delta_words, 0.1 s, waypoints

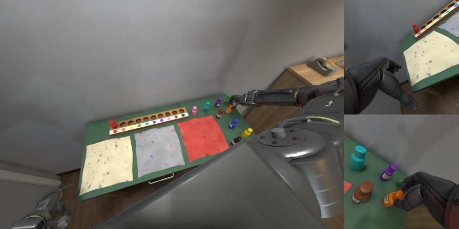R 379 626 503, 0 100 0, -3 0 100, 19, tips 13 22 105, 20 54 106, 5 53 105, -9 34 56, -18 33 50. L -383 562 5, 0 100 0, 47 0 -88, 81, tips 13 10 103, 18 -89 104, 3 -90 105, -11 -90 102, -24 -88 86. Base. Head -28 55. Camera 1500, 0 82 57, 100 0 0

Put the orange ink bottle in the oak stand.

R right 1 near 1 close 2t500500500i500500500m501498500r500500499l501500499 L left 1 tipaway 0 B500500500 E495499
